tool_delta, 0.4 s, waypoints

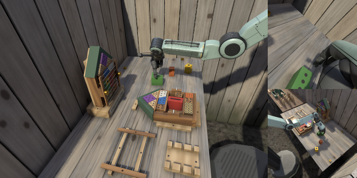R 97 544 921, 1 100 0, 16 0 99, 62, tips 19 1 149, 20 111 150, 7 52 89, -14 48 79. Base. Camera 637, -6 59 80, 99 10 0

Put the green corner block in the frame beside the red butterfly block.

R499500503499501500499i500500500m500500499r500500500 B500500500
